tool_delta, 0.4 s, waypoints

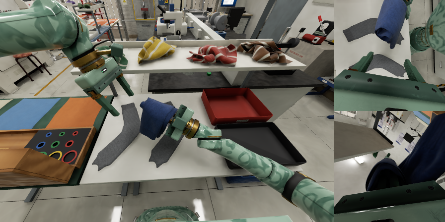R -42 274 261, -87 -29 39, -48 65 -59, 5. L -144 250 266, 36 93 -10, -26 0 -97, 86. Base. Head -3 48. Camera 503, 0 74 67, 100 0 0

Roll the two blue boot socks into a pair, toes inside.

R500500500500500568495 L500500500 B500500500 E499500
